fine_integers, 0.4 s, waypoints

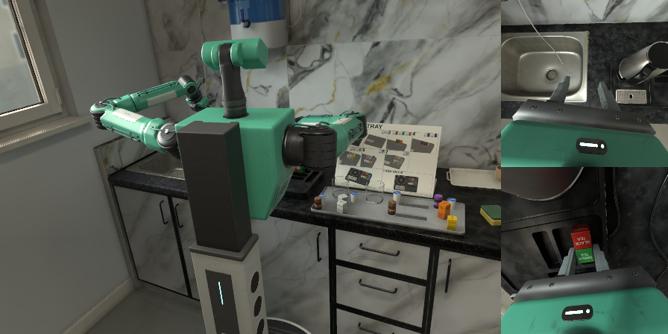R 690 7 62, 0 0 -100, 100 -9 0, 33. L 581 432 345, 59 -1 -81, -22 -96 -15, 56. Base. Camera -943 -517 804, 83 40 -39, 40 -91 -10
68964,721,6214,23162,21205,-3,3315,58131,43236,34453,-28925,3972,-9391,5641,0,0,0

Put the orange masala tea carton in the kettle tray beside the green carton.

68449,-596,10214,23285,21111,71,3315,58137,43206,34460,-29003,3941,-9303,5641,71,51,-6
